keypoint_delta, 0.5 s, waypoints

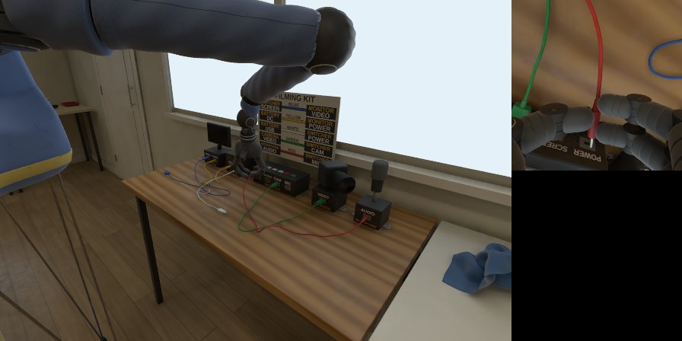R -31 461 1058, 1 97 24, -95 -7 32, 2, tips 0 -14 158, 15 10 160, -15 10 160. Base. Camera 540, 0 38 92, 100 1 0

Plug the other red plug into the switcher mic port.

R601517438481506460495506468t500507496i500494497m500494497 B500500501
